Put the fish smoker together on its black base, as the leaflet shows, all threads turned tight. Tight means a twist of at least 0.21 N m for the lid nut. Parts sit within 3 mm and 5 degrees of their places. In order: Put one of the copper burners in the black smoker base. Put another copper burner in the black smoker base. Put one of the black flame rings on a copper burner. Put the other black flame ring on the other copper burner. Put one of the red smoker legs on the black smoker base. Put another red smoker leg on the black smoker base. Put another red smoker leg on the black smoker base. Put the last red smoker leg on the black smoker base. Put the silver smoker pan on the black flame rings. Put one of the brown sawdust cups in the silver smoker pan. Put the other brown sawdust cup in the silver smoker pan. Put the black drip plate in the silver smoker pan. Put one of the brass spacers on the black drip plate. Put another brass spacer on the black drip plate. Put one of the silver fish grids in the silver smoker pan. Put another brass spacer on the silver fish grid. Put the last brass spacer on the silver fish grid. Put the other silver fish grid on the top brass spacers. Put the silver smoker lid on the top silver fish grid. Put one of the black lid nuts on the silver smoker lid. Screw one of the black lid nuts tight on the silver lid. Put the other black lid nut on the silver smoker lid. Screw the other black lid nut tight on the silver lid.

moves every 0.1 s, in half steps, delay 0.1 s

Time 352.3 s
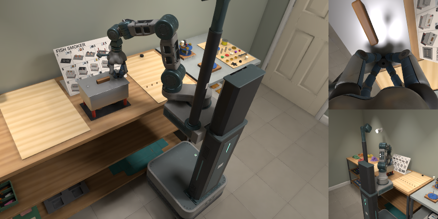C543 R450715549500600499557501582024t500480657i521500657m500522657r478500657e514626527

R502498501500614497500
R502498501501604498500
R502498501500566500500
R502498501500526500500
hold
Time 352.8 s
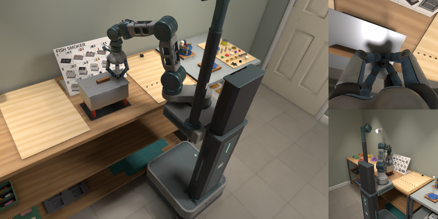C543 R450715550500600498599500514024t500480657i521500657m500523657r478500657e512627524

hold
R503498500500494500500t500510495i485501492m500483491r516501492
R502498501500490500500t500503499i495500498m500494498r505500498
R502498501500484500500t500499500i501500500m500501500r499500500
R502498501499472502500t500497500i503500500m500503500r497500500
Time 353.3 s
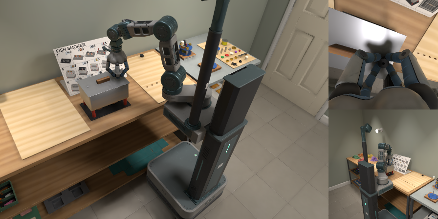C543 R450715550501600498598500518025t500479657i522500657m500523657r477500657e512627524

R503498500499442502500t500495500i505500500m500505500r495500500
R503500500499412502500t500492500i508500500m500508500r493500500
R500500500500396503500t500492500i506500500m500505500r494500500
R500500500500394503500t500496500r497500500e503500507
R500500500499394502500
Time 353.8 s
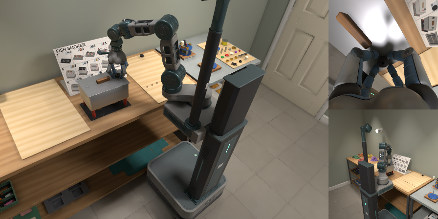C543 R450715550500600499565501576043t500469657i530500657m500531658r469500657e514626526

R500500500499396502500
R499500502499396502500
R500498500499394502500
R501500498499394502500
R502500501500396503500
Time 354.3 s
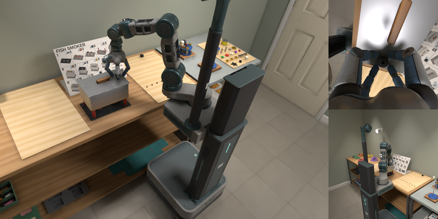C543 R450715550500600498474502596043t500469657i530500657m500531658r469500657e514626530

R502500501500396503500
R500498500499394502500
R500500500499394502500
R499500502499396502500
R500498500500396503500
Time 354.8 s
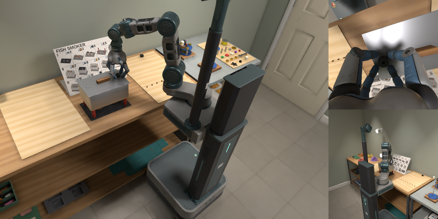C543 R450715550500600498406501533043t500469657i530500657m500531658r469500657e516626534

R500498500500394503500
R500500500499394502500
R500500500500396500500
R500500500500396500500
R500500500499394502500
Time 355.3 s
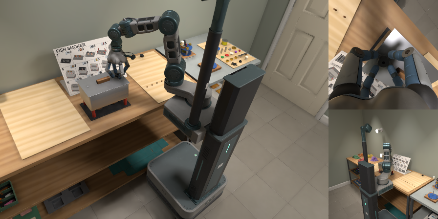C543 R450715550500600499419499441043t500469657i530500657m500531658r469500657e517626539

R502500501499394502500
R500500500500396503500
R500498500500396503500
R500498500499396502500
R502500501499394502500
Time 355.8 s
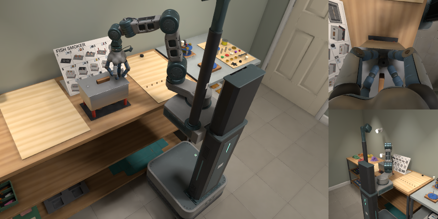C543 R450714550500600499503499400043t500469657i530500657m500531658r469500657e518627544

R500500500499394502500
R500500500499396502500
R500500500499402502500e502500504
R500500500500438503500
hold
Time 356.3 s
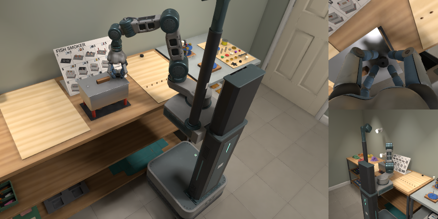C543 R450715550501600498581499442043t500469657i530500657m500531658r469500657e518627547

R500500500500496500500
hold
hold
R500500500500504500500t500505500i496500500m500495500r505500500
R502500501500508500500
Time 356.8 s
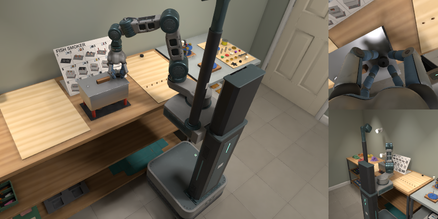C543 R450715550500600498584499445042t500469657i530500657m500531658r469500657e518627547

R502500501500510500500t500505500m500495500r505500500
R500500500500510500500t500505500i496500501m500495500r505500500
R500500500500516500500t500505500m500495500r505500500
R500500500500528500500t500505500i496500500m500495500r505500500
R500498500501558498500t500501500i495500500m500499500r501500500
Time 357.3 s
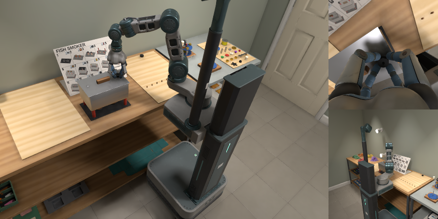C543 R450715550500600498576499435027t500477658i524500658m500524658r476500658e518627546

R500500500501588498500t500499500i494500500
R500500500501602498500t500504499i496500499m500494498r505500498
R500500500498604499500t500510496i489500494m500485494r514500494
R500500500500604497500t500515493i481500489m500477489r523500489
R500500500501604498500t500516492i478500487m500475487r524500487
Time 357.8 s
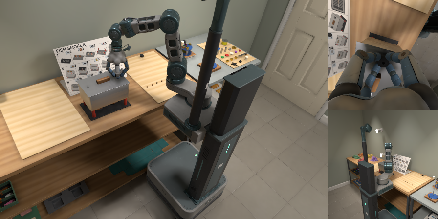C543 R450715550500600498504498400025t500479657i522500658m500523658r478500658e518626544

R500500500501606498500
R500498500501606498500t500515493
R500498500500606497500r523500488
R500498500500604497500
R500498500501604498500
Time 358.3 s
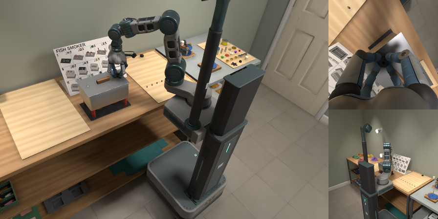C543 R450715550500600498420499440024t500479657i521500657m500522658r478500657e517626540

R500498500501606498500
R499498502500606497500
R499498502500604497500
R499498502501604498500
R500500500501606498500
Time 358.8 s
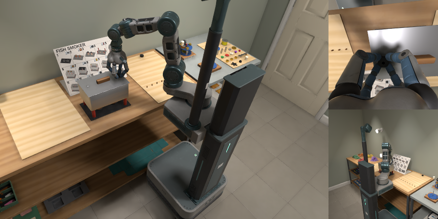C543 R450715549501600498405501531024t500479657i521500657m500522658r479500657e516626536

R499498502501606498500
R499498502498606499500
R499498502498604499500
R502498501501604498500
R502498501501606498500
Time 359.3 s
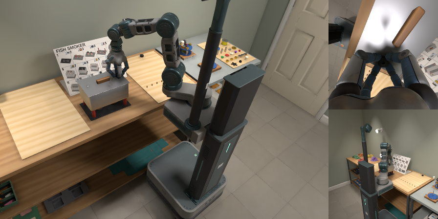C543 R450715549500600498472502596024t500479657i521500657m500522658r478500657e515626531

R502498501501606498500
R500498503498604499500
R502498501498604499500
R502498501501606498500
R502498501501606498500
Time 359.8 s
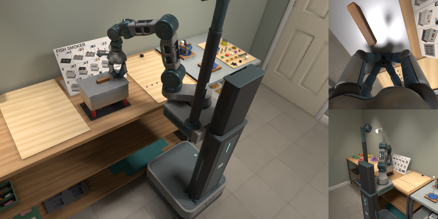C543 R450715550500600498563501578024t500479657i521500657m500522658r478500657e514626527

R502498501501604498500
R502498501501598498500
R502498501500562500500
R502498501500524500500
Rt500513494i482500491m499480490r520500490
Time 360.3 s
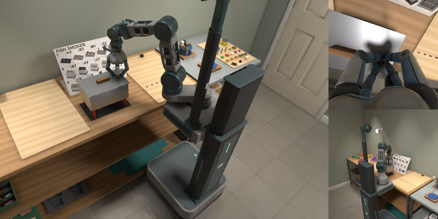C543 R450715550500600498599500513024t500479657i521500657m500522658r478500658e513627524

Rt500514493i480500489m499478488r522500488
R502498501500498500500t500511494i484500492m499482491r518500491
R502498501500496500500t500504498i494500497m500494497r506500497
R502498501500492500500t500499500i501500500m500501500r499500500
R502498501500484500500t500497500i503500500m500503500r497500500
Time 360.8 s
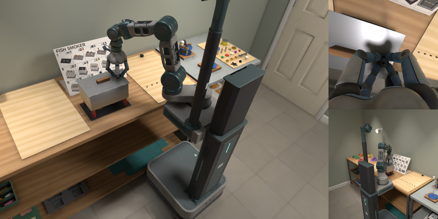C543 R450715550500600499599500514025t500478657i522500657m500523658r477500658e513627524

R502500501499470502500t500495500i505500500m500505500r495500500
R501500498499440502500t500492500i509500500m500508500r492500500e500500500
R501500498499412502500i506500500m500506500r494500500
R500500497499398502500
R499500502500394503500t500499500r500500499
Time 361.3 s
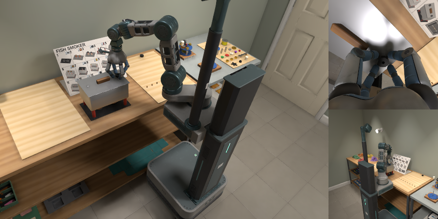C543 R450715549500600498579501561042t500469658i530500657m500530658r469500658e513627525

R499500502500394503500
R500498500499394502500
R502498501499394502500
R502500501499396502500
R501500498499396502500
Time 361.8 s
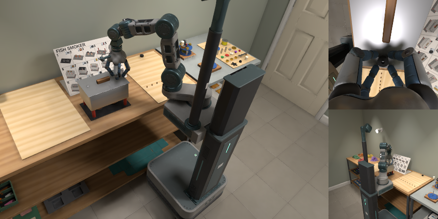C543 R450715550500600498494502600043t500469658i530500657m500531658r470500657e514626529

R500500500499394502500
R499500502500394503500
R500500500500394503500
R500498500499396502500
R500498500499396502500
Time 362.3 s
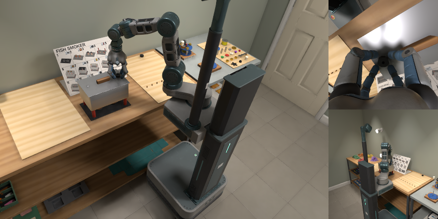C543 R450715549500600498414501551043t500469658i530500657m500531658r470500657e516626533

R500500500499394502500
R500500500500394503500
R500500500500394503500
R500500500500396500500
R500500500500396500500
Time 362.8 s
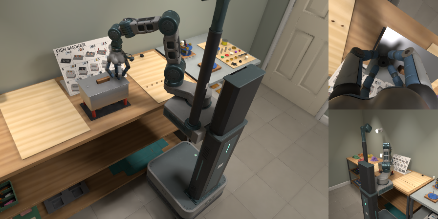C543 R450715550500600498409499458043t500469658i530500657m500531658r470500657e517626538

R500500500499394502500
R502500501499394502500
R502498501499396502500
R500498500500396503500
R500500500500394503500
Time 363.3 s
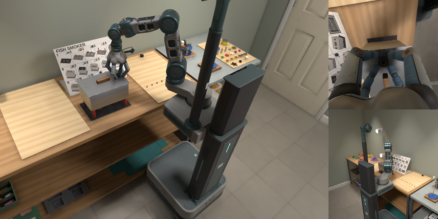C543 R450715550501600498483498401043t500469658i530500657m500531658r470500657e517626543

R500500500499394502500
R500500500499394502500
R500500500499396502500
R502500501499402502500
R502500501499438502500
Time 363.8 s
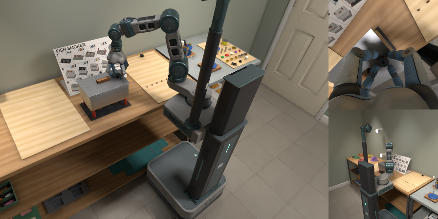C543 R450715550501600498572498430043t500469658i530500657m500531658r470500657e518627547

hold
R498498499500496500500
hold
R500500500
Rt500505500i496500500m500494499r504500500
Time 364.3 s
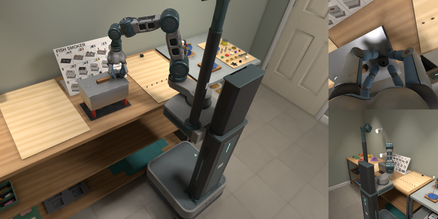C543 R450714550501600498584498445043t500469658i530500657m500531658r470500657e518627548

R500500500500504500500
R500500500500508500500t500505500i496500500m500494500
R500500500500508500500t500505500i496500500m500495500r504500500
R500500500500510500500t500505500i496500500m500496500r504500500
R500500500500516500500t500505500i496500500m500495500r504500500
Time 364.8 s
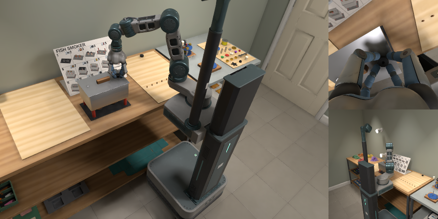C543 R450714550501600498581498441029t500476658i525500657m500524657r475500657e518627547

R500500500500528500500t500501500i496500500m500499500r504500500e501496488
R500500500500562500500t500502499i499500500m500498499r501500500
R500500500501594498500t500507496i492500496m500490495r508500496
R502500501501608498500t500513494i483500492m500481491r516500492
R500500500501612498500t500516492i478500488m500476487r521500488
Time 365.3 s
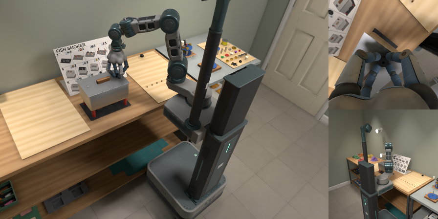C543 R450715550500600498539498408025t500478657i522500657m500523658r478500657e518627545

R500500500500614497500
R500498500500614497500m500477488r520500490
R500498500501612498500
R500498500501612498500
R500498500500614497500
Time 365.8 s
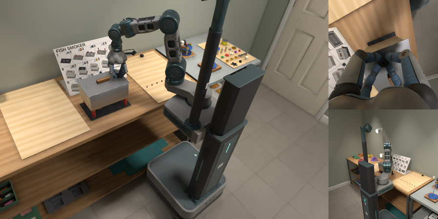C543 R450715550500600499441499419024t500479657i522500657m500522657r479500656e517626541

R500498500500614497500
R500498500501612498500
R500498500501612498500
R500498500500612497500
R500498500500614497500
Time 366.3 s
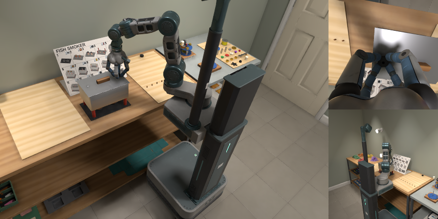C543 R450715550500600499401500510024t500479657i522500657m500522657r479500656e517626537

R500498500500614497500
R500498500501612498500
R500498500501612498500
R500498500500612497500
R499498502500612497500
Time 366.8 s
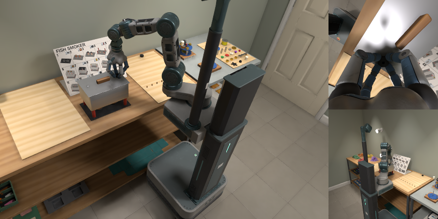C543 R450715549500600499458501591024t500479657i522500657m500522657r478500656e515626532

R499498502501614498500
R502498501501614498500
R502498501500612500500
R502498501500612500500
R502498501500614497500
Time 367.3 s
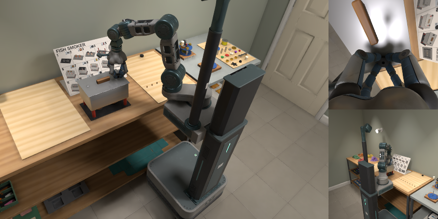C543 R450715550500600499557501582024t500479657i521500657m500522657r478500656e514626527

R500498500500614497500
R500498500501604498500
R502498501500566500500
R502498501500526500500
hold
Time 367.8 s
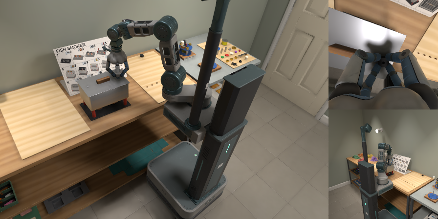C543 R450715550500600498599500515024t500479657i521500657m500522657r478500657e513627524

hold
R502498501500496500500t500511495i484500492m500483491r515500492
R502498501500492500500t500504499i495500498m500494498r505500498
R502498501500484500500t500499500i501500500m500501500r499500500
R502498501499470502500t500497500i503500500m500503500r497500500
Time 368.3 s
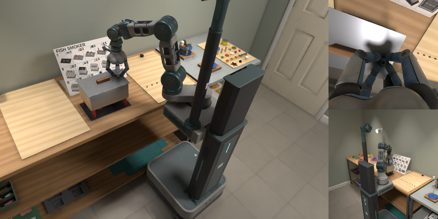C543 R450715550501600499598500518025t500478657i522500657m500522657r477500657e513627524

R500500500499440502500t500495500i505500500m500505500r495500500
R500500500499412502500t500492500i507500500m500507500r492500500e502500504
R500500500499398502500t500494500r495500500
R501500498499396502500
R500500500500394503500
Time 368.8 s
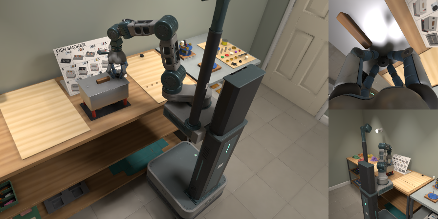C543 R450715549500600498564501576041t500470657i529500657m500530658r470500657e513627526

R500500500500394503500
R500498500499396502500
R502500501499396502500
R500500503499394502500
R500500500499394502500
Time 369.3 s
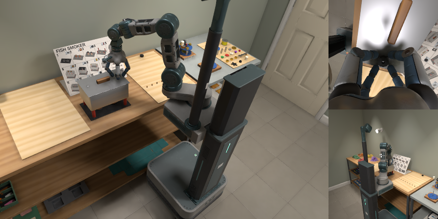C543 R450715550500600498474502596042t500469657i530500657m500531658r470500657e515626530

R500498500499396502500
R500500500500396503500
R500500500500396503500
R500500500499394502500
R500498500499394502500
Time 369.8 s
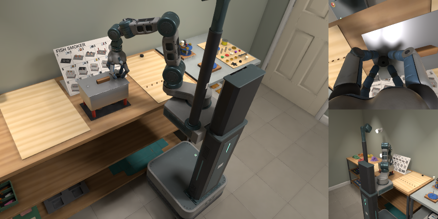C543 R450715550500600499406500533042t500469657i530500657m500531658r470500657e516626534

R500498500499396502500
R500500500500396503500
R500500500500396503500
R500500500500396500500
R500500500500394500500
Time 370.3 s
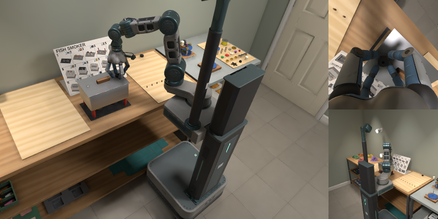C543 R450715550500600498419499441042t500469657i530500657m500531658r470500657e517626539

R500500500499394502500
R502500501499396502500
R502498501500396503500
R500500500500394503500
R500500500499394502500
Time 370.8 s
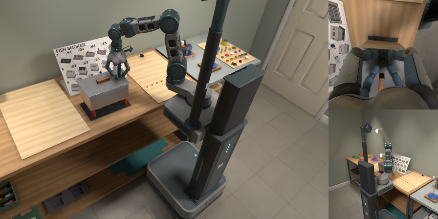C543 R450715550500600499503499400042t500469657i530500657m500531658r470500657e518626544

R500500500499396502500
R500500500499396502500
R500498500499402502500
R502500501499438502500
R500500500
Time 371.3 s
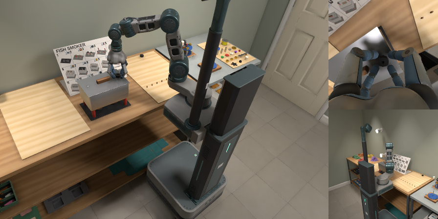C543 R450714550501600498581498441042t500469657i530500657m500531658r470500657e518627547

hold
R500500500500500500500
hold
hold
R500498500500504500500t500505500i496500500m500495500r504500500
R500498500500508500500
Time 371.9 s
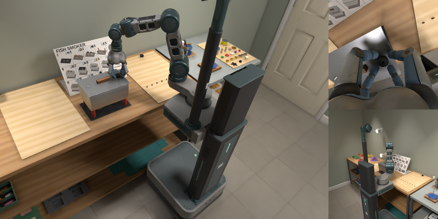C543 R450715550500600498583499445042t500469657i530500657m500531658r470500657e518627548

R500500500500508500500t500505500m500495500
R500500500500510500500t500505500i496500501m500495500r504500501
R500500500500516500500t500505500i496500501m500495500
R500500500500528500500t500505500i495500500m500495500r504500500e498496489
R500500500501560498500t500500499i494500500m500499500r506500500
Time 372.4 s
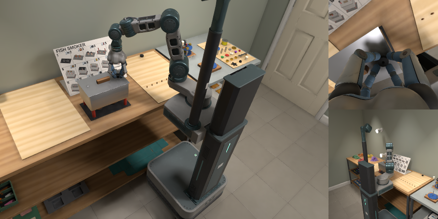C543 R450714550500600498578499437028t500477658i525500658m500524658r475500658e518627547

R501500498501594498500t500499499i494500499r501500499
R500500500501610498500t500507497i491500496m500490495r508500496
R500502500501612498500t500514495i483500491m500481491r516500492
R500502500500612497500t500517493i477500487m500475487r524500488
R500500500500612497500
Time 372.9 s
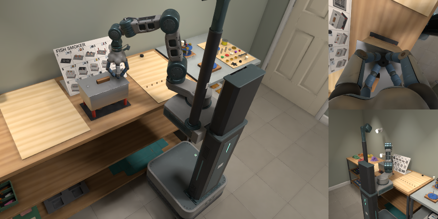C543 R450715550500600499509499400025t500478657i522500658m500523658r477500657e518626543

R500500500500612497500
R500500500501614498500
R500500500501614498500
R500500500500612497500
R499500502500612497500
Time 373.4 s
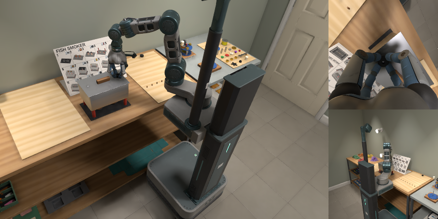C543 R450715550500600499419499442024t500479657i521500658m500522657r478500657e517626539

R499500502500612497500
R499500502501614498500
R499500502501614498500
R500500500501612498500
R500500500500612497500
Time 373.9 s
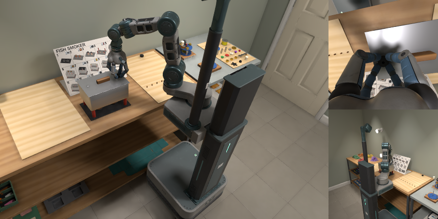C543 R450715549500600499408501540024t500479657i521500658m500522657r478500657e516626535

R499500502500612497500
R502500501501612498500
R502500501501614498500
R502500501501614498500
R502500501501612498500
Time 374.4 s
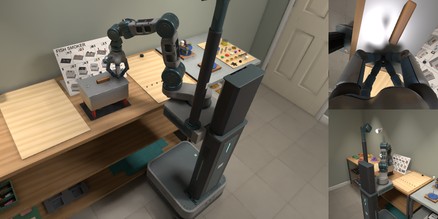C543 R450715549500600499488501599024t500479657i521500658m500522657r478500657e515626530

R502500501501612498500
R502500501498614499500
R502500501498614499500
R500500500501614498500
R500500500501608498500
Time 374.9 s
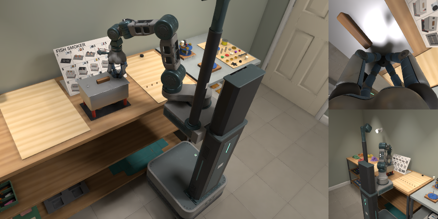C543 R450715550500600498578501562025t500478657i521500658m500522657r477500657e513626526

R500500500501572498500
hold
Ri482500490r526500486
R501500496500502500500
hold
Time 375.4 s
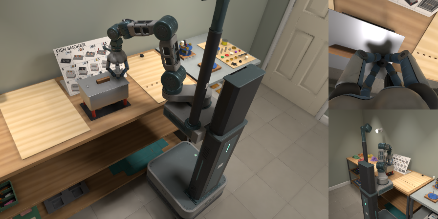C543 R450715550500600498599500516024t500479657i519500656m500522658r474500659e513627524

Rm499477488
Rt500511495i486500493m499482491r520500490
R500500497500496500500t500504499i495500498m500494498r507500498
R500500497500492500500t500499500i501500500m500501500r499500500
R500500497500484500500t500497500i503500500m500503500r497500500
R501502498500470500500t500495499i504500499m500505499r495500499
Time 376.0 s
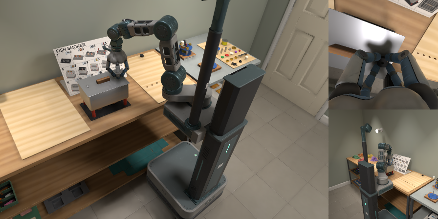C543 R450715550500600498598500517027t500478658i520500657m500524658r473500659e513627524

R501502498499440502500t500491500i509500500m500507499r493500499
R501500498499410502500i510500500r497500499e502500504
R500498500499394502500t500497500i507500501m500503500
R498498499500392503500i502500501r502500500
R500500500500392503500
